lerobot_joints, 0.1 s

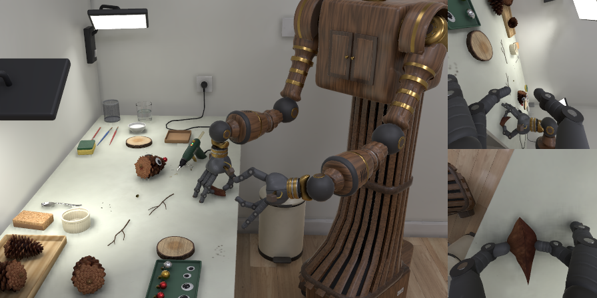R joints 19 -1 76 -1 -94 9, 564 -231 7, 3 -1 -100, 99 -16 3, 37, tips 0 -29 129, 23 85 142, 0 26 130, -23 84 142. L joints 30 1 57 81 -60 80, 730 50 182, 50 -85 -18, -10 -26 96, 39, tips 0 29 145, 23 -103 129, 0 -28 147, -23 -103 129. Torso joints 805. Camera 1637 987 860, -62 -68 -39, -74 67 0
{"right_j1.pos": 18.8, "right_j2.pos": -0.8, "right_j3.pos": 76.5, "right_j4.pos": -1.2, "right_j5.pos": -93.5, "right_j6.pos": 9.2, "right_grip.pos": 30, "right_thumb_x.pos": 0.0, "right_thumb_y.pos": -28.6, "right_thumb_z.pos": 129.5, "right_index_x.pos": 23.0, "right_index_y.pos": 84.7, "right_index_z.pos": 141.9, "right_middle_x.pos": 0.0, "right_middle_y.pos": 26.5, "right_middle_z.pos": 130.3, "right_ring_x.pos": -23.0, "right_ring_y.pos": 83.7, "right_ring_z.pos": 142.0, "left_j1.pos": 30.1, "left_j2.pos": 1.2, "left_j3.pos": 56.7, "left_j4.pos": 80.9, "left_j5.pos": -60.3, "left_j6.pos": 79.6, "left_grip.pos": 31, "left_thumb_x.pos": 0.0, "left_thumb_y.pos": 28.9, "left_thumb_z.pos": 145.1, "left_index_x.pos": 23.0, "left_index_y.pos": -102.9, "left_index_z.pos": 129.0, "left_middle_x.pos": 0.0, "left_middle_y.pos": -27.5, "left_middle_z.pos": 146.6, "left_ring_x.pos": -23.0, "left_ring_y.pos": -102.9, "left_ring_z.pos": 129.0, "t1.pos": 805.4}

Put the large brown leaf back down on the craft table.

{"right_j1.pos": 20.1, "right_j2.pos": -0.7, "right_j3.pos": 73.9, "right_j4.pos": -0.8, "right_j5.pos": -94.0, "right_j6.pos": 9.3, "right_grip.pos": 33, "right_thumb_x.pos": 0.0, "right_thumb_y.pos": -32.6, "right_thumb_z.pos": 132.5, "right_index_x.pos": 23.0, "right_index_y.pos": 93.7, "right_index_z.pos": 135.9, "right_middle_x.pos": 0.0, "right_middle_y.pos": 30.5, "right_middle_z.pos": 134.3, "right_ring_x.pos": -23.0, "right_ring_y.pos": 92.7, "right_ring_z.pos": 137.0, "left_j1.pos": 30.4, "left_j2.pos": 1.1, "left_j3.pos": 56.1, "left_j4.pos": 80.9, "left_j5.pos": -60.3, "left_j6.pos": 79.4, "left_grip.pos": 31, "left_thumb_x.pos": 0.0, "left_thumb_y.pos": 29.4, "left_thumb_z.pos": 145.2, "left_index_x.pos": 23.0, "left_index_y.pos": -102.8, "left_index_z.pos": 129.1, "left_middle_x.pos": 0.0, "left_middle_y.pos": -27.7, "left_middle_z.pos": 146.5, "left_ring_x.pos": -23.0, "left_ring_y.pos": -102.8, "left_ring_z.pos": 129.1, "t1.pos": 805.0}
